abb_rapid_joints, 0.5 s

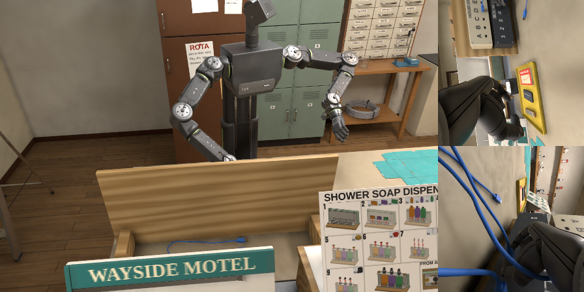R joints 60 49 -98 83 -13 -6 32, 603 -214 71, 70 -15 -70, 25 97 4, 5, tips 15 26 91, 15 49 93, 6 38 52, -9 36 47, -18 35 43. L joints 46 79 -78 130 2 -45 23, 472 304 187, 56 47 -68, -64 77 0, 16, tips 14 -19 91, 14 -59 92, 5 -36 62, -8 -34 56, -18 -32 50. Torso joints 816. Base. Camera 1524 -653 1019, -80 25 -54, 32 95 -4
T_ROB_R: MoveAbsJ [60.3,48.9,-98.1,82.9,-13.3,-6.3,31.7], vmax, fine, tool0;
T_ROB_R: g_MoveTo 5.0;
T_ROB_R: Set_thumb [15.3,25.8,90.9];
T_ROB_R: Set_index [15.3,48.6,92.7];
T_ROB_R: Set_middle [5.7,38.2,52.3];
T_ROB_R: Set_ring [-8.9,36.4,46.7];
T_ROB_R: Set_little [-18.5,35.2,42.5];
T_ROB_L: MoveAbsJ [46.5,79.3,-78.2,129.7,1.9,-45.1,22.7], vmax, fine, tool0;
T_ROB_L: g_MoveTo 15.8;
T_ROB_L: Set_thumb [13.9,-19.5,90.6];
T_ROB_L: Set_index [13.9,-59.4,91.6];
T_ROB_L: Set_middle [5.4,-36.5,62.3];
T_ROB_L: Set_ring [-8.1,-33.5,55.7];
T_ROB_L: Set_little [-17.6,-32.4,49.8];
Set_torso [816.4];
Set_base [0.0,0.0,0.0];

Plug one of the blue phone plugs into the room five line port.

T_ROB_R: MoveAbsJ [60.8,48.3,-98.3,81.5,-13.0,-5.4,31.8], vmax, fine, tool0;
T_ROB_R: g_MoveTo 0.0;
T_ROB_R: Set_thumb [18.3,50.0,75.9];
T_ROB_R: Set_index [20.6,26.7,74.8];
T_ROB_R: Set_ring [-9.1,36.7,46.6];
T_ROB_R: Set_little [-17.9,34.4,43.4];
T_ROB_L: MoveAbsJ [46.5,79.1,-78.2,129.6,2.0,-45.1,22.6], vmax, fine, tool0;
T_ROB_L: Set_thumb [13.9,-19.4,90.6];
T_ROB_L: Set_index [13.9,-59.3,91.5];
T_ROB_L: Set_middle [5.4,-36.3,62.1];
T_ROB_L: Set_little [-17.4,-32.4,49.8];
Set_base [0.1,0.0,0.0];
